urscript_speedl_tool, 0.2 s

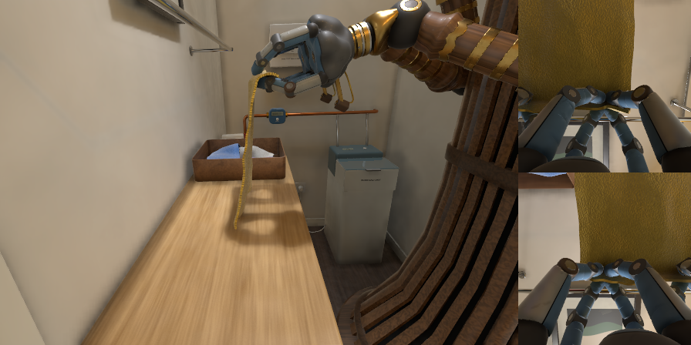R 3 7 693, -96 28 1, -21 -68 -70, 10, tips 0 -17 177, 14 -2 175, -1 12 174, -11 1 174. L 0 7 549, -96 27 1, 18 68 -71, 8, tips 0 16 176, 14 3 175, -1 -12 174, -11 -1 173. Base. Camera 1202, -1 36 93, 100 3 0

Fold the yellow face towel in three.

speedl(in_tool([0.000, 0.000, 0.000, 0.00, 0.00, 0.00]), a=5) # right
rq_move(255) # right
set_thumb([0.000, 0.000, 0.000]) # right
set_index([0.000, 0.000, 0.000]) # right
set_middle([0.000, 0.000, 0.000]) # right
set_ring([0.000, 0.000, 0.000]) # right
speedl(in_tool([0.000, 0.000, 0.000, 0.00, 0.00, 0.00]), a=5) # left
rq_move(255) # left
set_thumb([0.000, 0.000, 0.000]) # left
set_index([0.000, 0.000, 0.000]) # left
set_middle([0.000, 0.000, 0.000]) # left
set_ring([0.000, 0.000, 0.000]) # left
set_base([0.000, 0.000, 0.00])
